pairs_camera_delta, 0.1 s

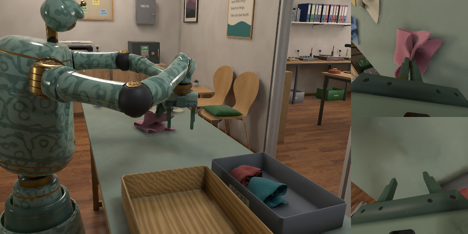R 18 29 1122, -3 96 29, 100 4 -2, 70. L -78 -15 1446, -30 65 70, 41 75 -52, 6. Base. Camera 469, 2 -96 -28

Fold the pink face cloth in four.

R: position x=+0 y=+0 z=+0 | L: position x=+4 y=+13 z=-5 rotation rx=+1.7 ry=+0.2 rz=+1.3 grip=+1 | base forward=+0 left=+0 turn_left=+0.0
